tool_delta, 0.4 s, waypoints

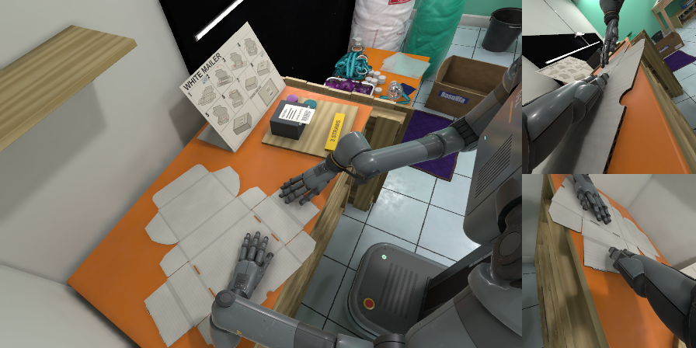R 64 797 459, -5 100 0, -98 -5 -18, 29, tips 57 103 74, 33 143 96, 6 156 98, -22 144 96. L -136 829 230, 2 92 38, -24 37 -90, 29, tips 57 -104 74, 34 -145 93, 6 -155 100, -22 -144 96. Camera 1641, -12 81 57, 99 14 0

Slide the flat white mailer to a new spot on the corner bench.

R495478502504500484497i500501499m500494507r500499502 L560500501496494486496t500501500i499504505m500504504r500500500
